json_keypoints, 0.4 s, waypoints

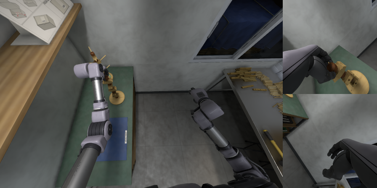R 418 -435 350, 19 -39 -90, 98 6 18, 43, tips 15 18 124, 23 76 125, 5 76 125, -11 40 66, -27 38 59. L 695 162 381, 0 1 -100, -94 35 0, 24, tips 15 -28 124, 22 -68 126, 5 -65 125, -12 -43 55, -28 -40 51. Base. Camera 221 -13 964, 43 -9 -90, -21 -98 0
{"right": {"points": [396.0, -388.5, 458.1, 387.3, -436.8, 344.1, 449.5, -432.8, 355.3], "thumb": [15.0, 17.6, 124.1], "index": [23.1, 76.2, 125.2], "middle": [5.0, 75.5, 125.1], "ring": [-11.3, 39.7, 65.6], "little": [-27.1, 37.9, 59.2]}, "left": {"points": [694.5, 160.8, 501.4, 674.4, 169.7, 381.5, 715.2, 154.3, 381.4], "thumb": [14.8, -27.6, 124.1], "index": [22.3, -67.7, 125.5], "middle": [5.0, -64.9, 124.7], "ring": [-11.8, -42.7, 55.3], "little": [-27.7, -39.9, 50.6]}, "base": [0.0, 0.0, 0.000]}

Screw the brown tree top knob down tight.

{"right": {"points": [395.9, -388.6, 458.3, 387.2, -437.0, 344.4, 449.3, -433.0, 355.5], "thumb": [14.9, 17.7, 124.1], "index": [23.4, 75.8, 124.9], "ring": [-11.5, 40.5, 64.9], "little": [-27.4, 37.8, 59.3]}, "left": {"points": [693.9, 161.3, 498.2, 688.3, 174.6, 378.2, 700.7, 148.7, 378.2], "thumb": [18.8, -57.6, 112.2], "index": [21.3, -49.9, 120.3], "middle": [5.0, -52.1, 119.6], "ring": [-11.6, -42.0, 55.8], "little": [-27.3, -39.2, 51.1]}}
